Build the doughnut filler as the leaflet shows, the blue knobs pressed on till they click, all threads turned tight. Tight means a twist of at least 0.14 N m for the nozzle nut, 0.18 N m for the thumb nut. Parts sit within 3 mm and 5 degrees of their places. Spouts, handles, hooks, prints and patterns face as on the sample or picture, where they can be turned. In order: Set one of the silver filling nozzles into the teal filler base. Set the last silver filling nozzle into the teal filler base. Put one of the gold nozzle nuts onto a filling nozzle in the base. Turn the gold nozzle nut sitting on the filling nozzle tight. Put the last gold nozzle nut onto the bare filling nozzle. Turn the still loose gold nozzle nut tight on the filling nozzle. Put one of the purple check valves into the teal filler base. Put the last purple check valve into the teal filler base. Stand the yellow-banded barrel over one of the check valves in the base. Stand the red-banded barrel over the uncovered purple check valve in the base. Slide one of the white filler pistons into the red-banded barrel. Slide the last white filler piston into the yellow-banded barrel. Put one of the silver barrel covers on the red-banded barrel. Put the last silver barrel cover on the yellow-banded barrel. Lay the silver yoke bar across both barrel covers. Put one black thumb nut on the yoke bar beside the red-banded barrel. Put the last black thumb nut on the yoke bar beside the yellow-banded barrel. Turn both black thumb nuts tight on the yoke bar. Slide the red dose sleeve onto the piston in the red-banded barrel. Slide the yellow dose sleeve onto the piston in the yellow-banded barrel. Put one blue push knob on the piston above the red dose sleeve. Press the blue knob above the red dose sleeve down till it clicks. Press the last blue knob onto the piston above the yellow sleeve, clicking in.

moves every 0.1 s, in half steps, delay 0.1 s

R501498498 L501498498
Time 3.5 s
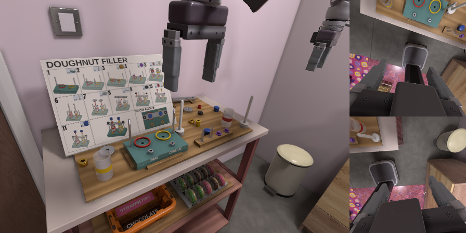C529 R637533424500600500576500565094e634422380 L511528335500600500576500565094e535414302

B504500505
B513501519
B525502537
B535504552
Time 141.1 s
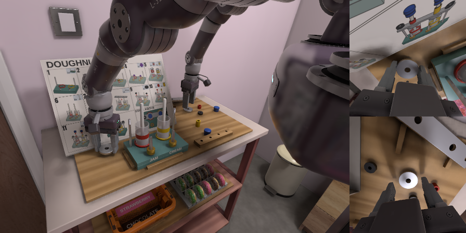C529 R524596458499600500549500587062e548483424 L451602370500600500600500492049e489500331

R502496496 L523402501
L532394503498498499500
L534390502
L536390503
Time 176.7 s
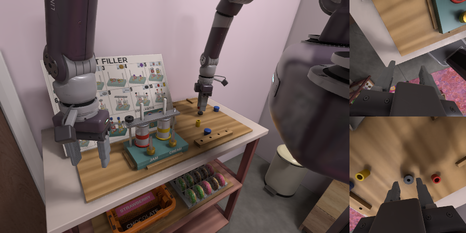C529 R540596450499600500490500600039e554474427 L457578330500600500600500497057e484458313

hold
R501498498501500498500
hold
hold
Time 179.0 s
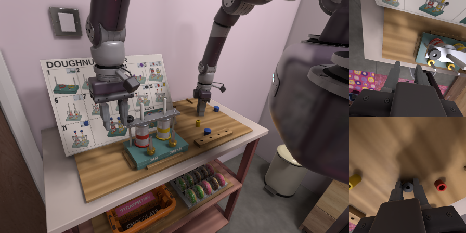C529 R539604450500600500490500600026e553482427 L466567357500600499579501562035e495453327

R502484496 L519486546503464499500
R498470495 L518490545500466500500
R488456482 L516494544500466500500
R479448463 L516496539503470499500
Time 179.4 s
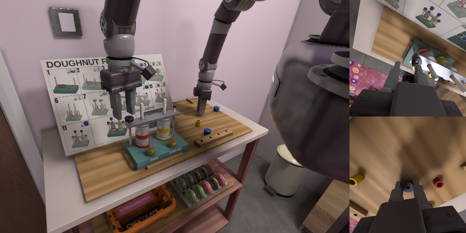C529 R539600450500600500490500600026e553479426 L470565366500600499563501578035e498453330

R467444444500498500500 L510496522503482499500
R457444429
R454446421 L500498496500498500500
R453446423497498501500
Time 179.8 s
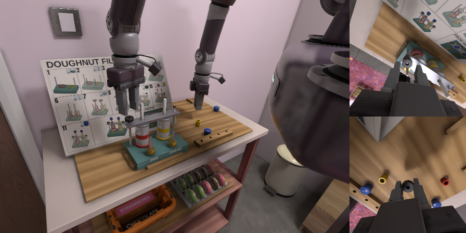C529 R530587436500600501489499599026e545464418 L471564370500600499553500585035e499455333

R453448423
R453448423500498500500
R452448420500498500500
R452446420
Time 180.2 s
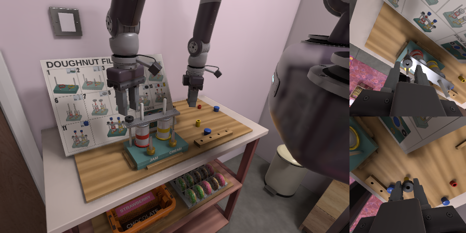C529 R521577420499600501488499599026e537453405 L471564370500600499553500585035e499455333

R452446420498498499500
R452448420
R453454423497498501500
R455458428497498501500
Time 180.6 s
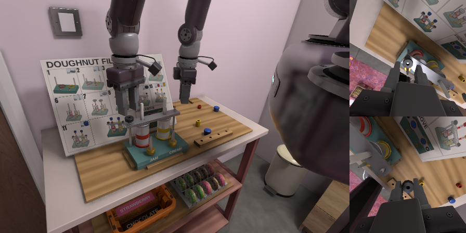C529 R511566404499600501487499599026e532443391 L471564370500600499553500585035e499455333

R462466438
R472476453500498500500
R484486471
hold
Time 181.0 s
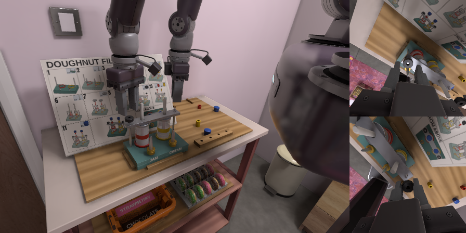C529 R505561394500600501485499599026e531440384 L471564370500600499553500585035e499455333

hold
hold
hold
hold
R502498501
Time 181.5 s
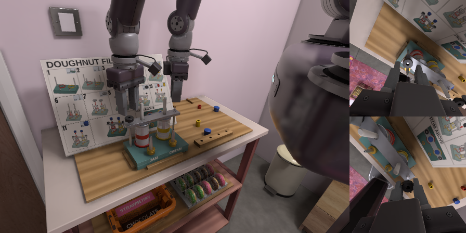C529 R504561393499600501485499599026e530440383 L471564370500600499553500585035e499455333

hold
hold
hold
R502514496 L503516499
R502528496 L503532499
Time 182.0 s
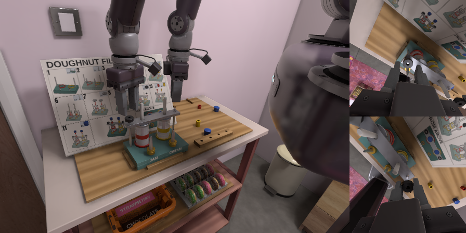C529 R505561394499600501485499599026e531440383 L471564370500600499553500585035e499455333

R501532498 L503538499500502500500
R503528499 L500532500
R503522499 L501518498
R503516499 L503504499502500501465
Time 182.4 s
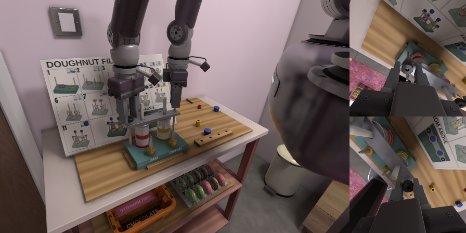C529 R505568394500600501485499599026e528446384 L471572370501600499554500584035e498461335

R502514496
R501516498
hold
hold
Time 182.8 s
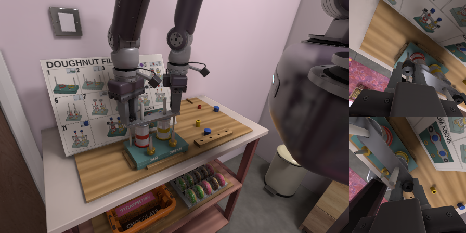C529 R505571393500600501485499599026e527448385 L471573370500600500554500584026e498461335

hold
hold
R501502498499544502500 L503498499500544500500
R501502498499590502500 L503498499500590500500
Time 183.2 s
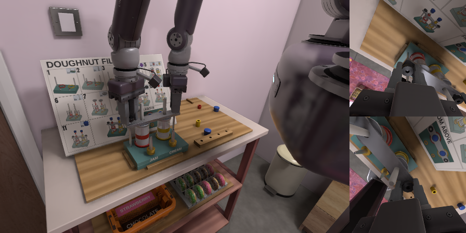C529 R505571393499600501496499600026e527448385 L471573370500600499563500578026e498461335

R501502498498610499500 L503498499500610500500
R501502498498612499500 L501498498500612500500
R501502498499614502500 L501498498500612500500
R501502498499612502500 L501498498498610499500
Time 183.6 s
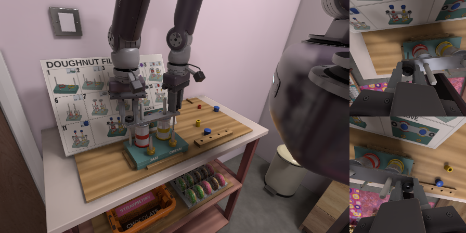C529 R505571393500600500562500578026e527448385 L471573370500600500598500518026e498461335

R503502499499612502500 L501500498498610499500
R503502499500612500500 L501500498500612500500
R501502498500612500500 L501500498500610500500
R501502498499614502500 L501500498500612500500
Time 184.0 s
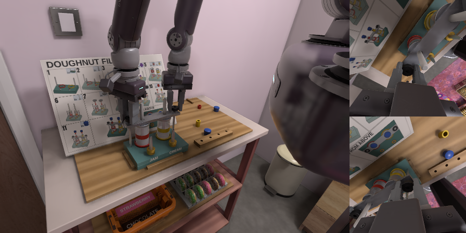C529 R505571393500600500600500510026e527448385 L471573370500600500581500442026e498461335

R501502498499614502500 L501500498500612500500
R501502498500612500500 L501500498498612499500
R501502498500612500500 L501500498498612499500
R501502498499612502500 L501500498500612500500
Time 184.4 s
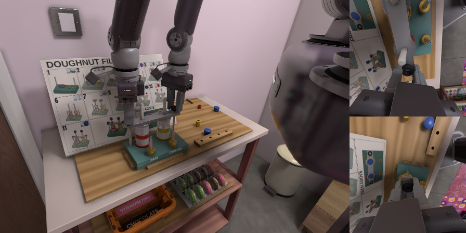C529 R505571393500600500575500434026e527448385 L471573370500600500512500401026e498461335

R501502498500612500500 L501500498500610500500
R501502498500606500500 L501500498500602500500
R501502498500568500500 L501500498500566500500
R501502498500528500500 L501500498499526502500
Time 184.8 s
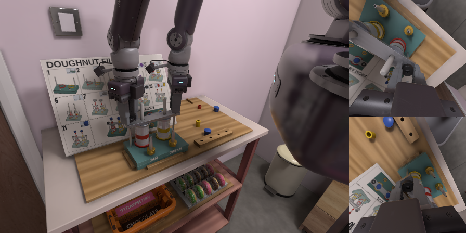C529 R505571393500600500509500400026e527448385 L471573370501600500442500419026e498461335

hold
hold
R501502498500500500510 L501500498500500500510
R501502498500500500506 L501500498500500500506
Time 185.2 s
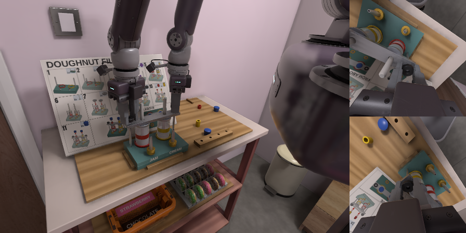C529 R505571393500600500504500400026e527448385 L471573370500600500438500422026e498461335

hold
hold
R503496499500492500500 L503498499500492500500
R503496499500456500500 L503498499500454500500
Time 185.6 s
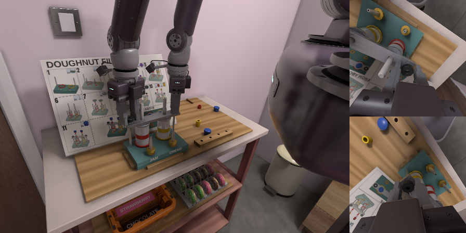C529 R505572393500600500506500400032e527449385 L471573370500600500439500420032e498461335

R501498498500416500500 L503498499500412500500
R501500498500394500500 L501498498500390500500
R501498498500392500500 L501498498500388500500
R501498498499392502500 L501498498500388500500
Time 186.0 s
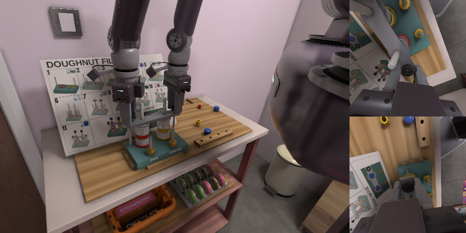C529 R505572393500600500569500427032e527449385 L471573370500600500507500400032e498461335

R503498499499390502500 L501498498500388500500
R503498499500390500500 L503498499500386500500
R501498498502390501500 L503498499500386500500
R501498498500390500500 L501498498500388500500
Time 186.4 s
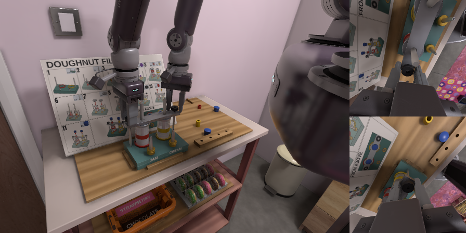C529 R504571393499600500600501498032e527449385 L471573370500600500578500437032e498461335

R503498499500390500500 L501498498500386500500
R503498499500390500500 L501498498500386500500
R503498499500392500500 L503498499500388500500
R501498498500388500500 L502498496500386500500
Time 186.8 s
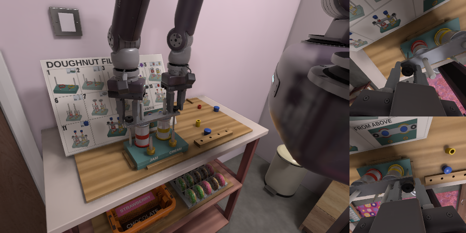C529 R505571394500600500571501571032e527449385 L471573370500600500599500515032e498461335

R501498498500390500500 L502498496500388500500
R501498498502390501500 L501498498500386500500
R501498498502390501500 L503498499500386500500
R501498498500390500500 L503498499502386501500
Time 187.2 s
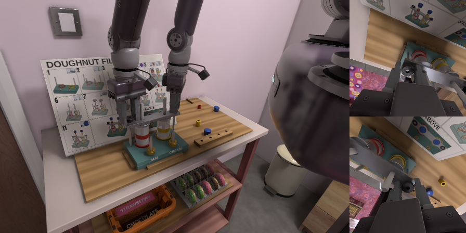C529 R505571394499600500498500600032e527449385 L471573370500600499556500583032e498461335

R501498498500392500500 L501498498502388501500
R503498499500390500500 L501498498500388500500
R503498499500388500500 L501498498500386500500
R501498498500390500500 L503498499500386500500
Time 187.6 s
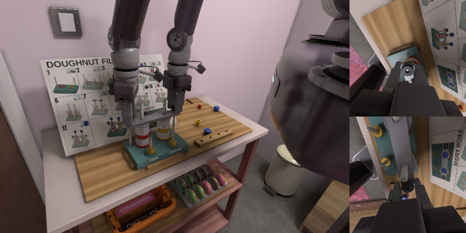C529 R505571394500600500434500575032e528449385 L471573370500600499487501599032e498461335

R501498498502392501500 L503498499502388501500
R501498498502392501500 L501498498502388501500
R501498498500392500500 L501498498500386500500
R501498498500390500500 L501498498500386500500
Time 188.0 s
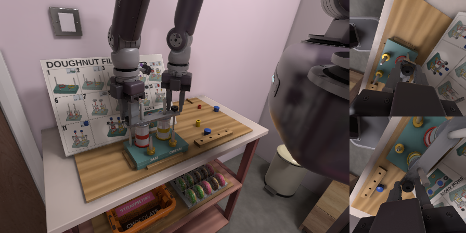C529 R505571393500600500400500505032e528449384 L471573370500600500418500558032e498461335

R503498499500390500500 L501498498500388500500
R503498499499390502500 L501498498502388501500
R501498498499396502500 L503498499502394501500
R501498498500434500500 L503498499500430500500
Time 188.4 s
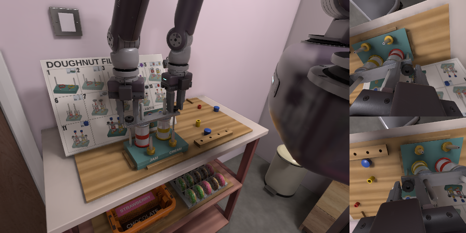C529 R505571393499600500433499426032e528449385 L471573370500600500404500471032e498461335

hold
L501498498
R501498498500500500468 L501498498500500500468
hold
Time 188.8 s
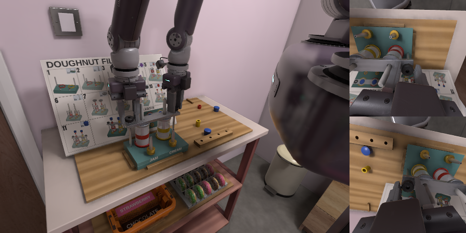C529 R504571393500600500441500419032e528449384 L471573370501600500408500460032e498461335

hold
hold
hold
hold
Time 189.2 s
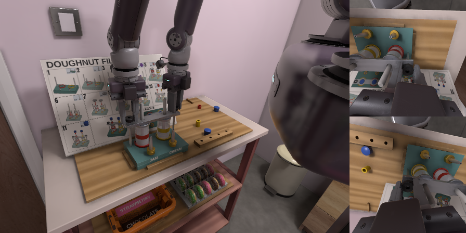C529 R504571393500600500441500419026e528449384 L471573370501600500409501460026e498461335

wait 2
R503498499502546501500 L501498498500546500500
R503500499502592501500 L501498498500592500500
R501500498500612500500 L501498498500612500500
R501498498500612500500 L501498498500612500500
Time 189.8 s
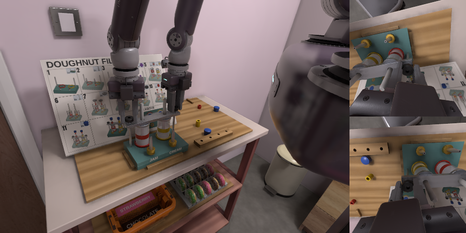C529 R505571394500600500413500450026e528449385 L471573370501600499400501501026e498461335

R501498498500614500500 L501498498500614500500
R501498498500614500500 L501498498500614500500
R501500498500612500500 L501498498500612500500
R501500498500612500500 L501498498500614500500
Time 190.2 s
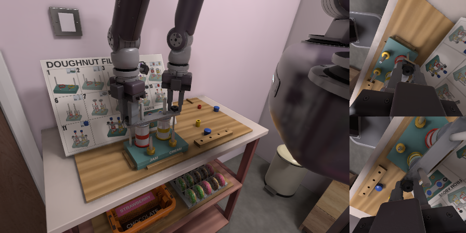C529 R505571394499600500405499531026e528449384 L471573370501600499433501574026e498461335

R501500498500612500500 L501498498500614500500
R501500498500614500500 L501498498500614500500
R501500498500614500500 L501498498500612500500
R501500498500612500500 L501498498500612500500
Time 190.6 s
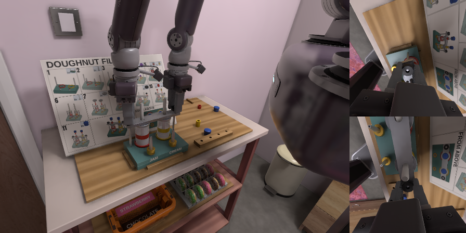C529 R505571393499600500449499586026e528449384 L471573370500600499500501600026e498461335

R501500498500612500500 L501498498500612500500
R501498498500614500500 L500498500500614500500
R501498498500614500500 L500498500500614500500
R500500500500612500500 L500498500500612500500
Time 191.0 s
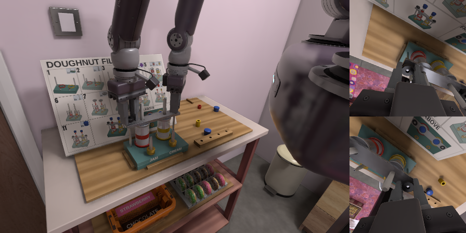C529 R505571393500600500538500592026e528449384 L471573370501600500580500560026e498461335

R500500500499614502500 L500498500500614500500
R500500500499614502500 L500498500500614500500
R500500500500614500500 L502498501500614500500
R500500500500614500500 L502498501500612500500
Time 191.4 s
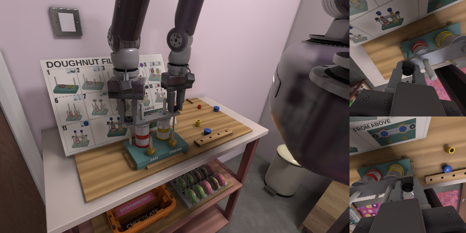C529 R505571393500600500594500535026e528449384 L471573370500600500598500482026e498461335

R500500500499614502500 L503498499500614500500
R500498500499612502500 L503498499500614500500
R500498500500614500500 L503498499500614500500
R502498501500614500500 L503498499500612500500
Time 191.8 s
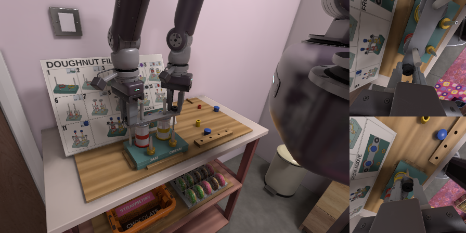C529 R505571393500600500593500464026e528449384 L471573370500600500561500421026e498461335

R503500499499614502500 L503498499500614500500
R503500499500614500500 L503498499500614500500
R503500499500614500500 L503498499500614500500
R503500499500606500500 L503498499500606500500
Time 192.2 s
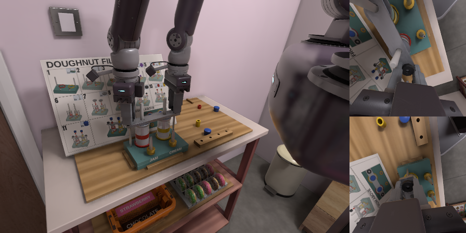C529 R504571393500600500527500404026e528449384 L471573370500600500474500403026e498461335

R503500499500568500500 L503498499500568500500
R503498499500524500500 L503498499500524500500
hold
hold
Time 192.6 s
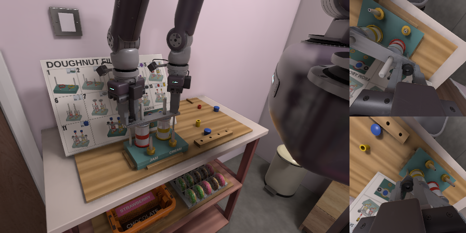C529 R504571393499600500487500401026e528449384 L471573370500600500438500421026e498461335

R503498499500500500510 L503498499499500502510
R503498499500500500506 L503498499499500502506
hold
hold
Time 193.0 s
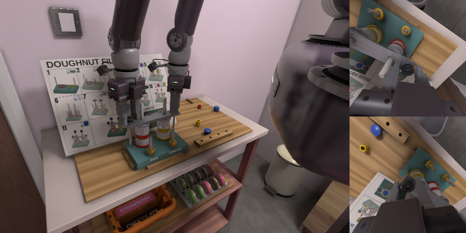C529 R505571393500600500486500401033e528449384 L471573370500600500438500422032e498461335

R501500498500492500500 L501498498500492500500
R501500498500454500500 L501498498500454500500
R501498498502414501500 L501498498500414500500
R501498498502392501500 L501498498500392500500
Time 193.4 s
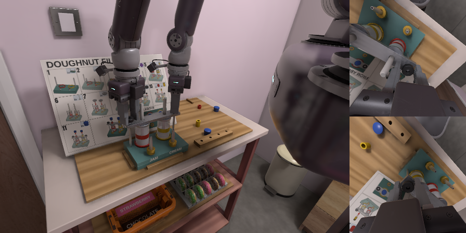C529 R505572393500600500500500400032e528449384 L471573370500600500449500414032e498461335

R501498498500388500500 L501498498500388500500
R501498498500386500500 L501498498500386500500
R501498498500386500500 L501498498500386500500
R503498499500386500500 L501498498502386501500
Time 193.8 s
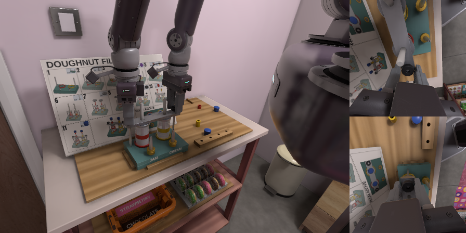C529 R504571393499600500579501438032e528449384 L471573370500600499536499407032e498461335

R503498499500386500500 L502498496502386501500
R503498499500388500500 L503498497500388500500
R501498498500388500500 L503498499500388500500
R501498498500388500500 L501500498500388500500
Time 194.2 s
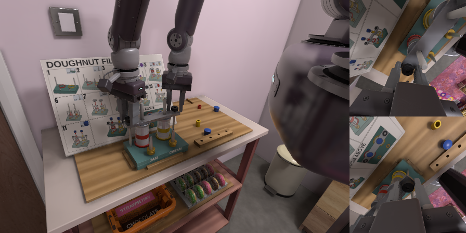C529 R505571394499600500599501517032e528449384 L471573370500600500593500464032e498461335

R501498498500388500500 L501498498500388500500
R501498498500388500500 L501498498500388500500
R503498499500386500500 L503498499502386501500
R503498499500386500500 L503498499502386501500
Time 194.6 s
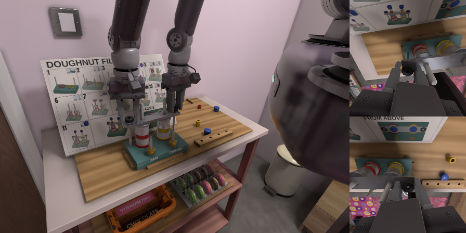C529 R504571393500600500564501577032e528449384 L471573370500600499594500534032e498461335

R501498498502386501500 L501498498500386500500
R501500498502386501500 L501498498501386498500
R501500498500386500500 L501498498500386500500
R501498498500386500500 L501498498500386500500
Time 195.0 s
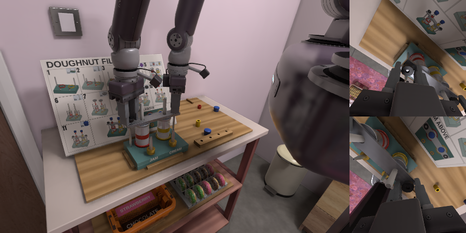C529 R504571393499600500475500597032e529449384 L471573370500600500528500596032e498461335

R503498499500388500500 L503498499502388501500
R503498499500388500500 L503498499502388501500
R503498499502386501500 L501498498500388500500
R501498498502386501500 L501498498500386500500
